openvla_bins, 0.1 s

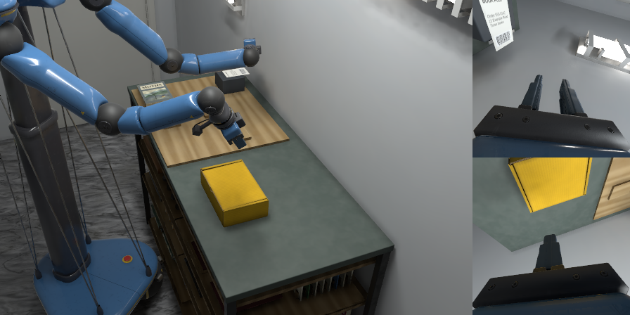R 13 -44 1565, 36 50 78, -35 -71 62, 0. L 62 -489 2241, 3 -39 92, -7 -92 -39, 34. Base. Camera 1189, 1 -81 -59

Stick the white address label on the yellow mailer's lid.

128 130 130 128 128 128 1 128 130 130 128 128 128 92 128 128 128
